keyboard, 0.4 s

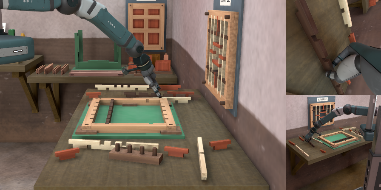R 72 393 1727, 49 82 -29, 14 26 96, 0, tips 15 36 124, 16 58 125, 6 44 73. Base. Camera 413, 0 22 97, 100 -1 0

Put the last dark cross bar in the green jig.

> r21 x1 thumb 1 2 -1 index 1 -2 -1 middle 0 0 -3
